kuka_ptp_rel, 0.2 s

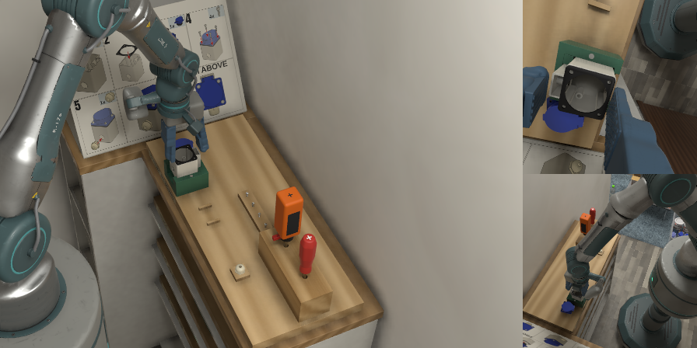R joints -25 37 112 2 34 -58, 478 217 130, -5 0 -100, -99 16 5, 58. Torso joints 331. Base. Camera -154 -936 1503, 41 54 -74, 82 -57 4

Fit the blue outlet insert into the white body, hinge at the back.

PTP_REL {A1 0.02, A2 -0.46, A3 -0.92, A4 0.25, A5 1.32, A6 4.22}
GRIP(65.3)
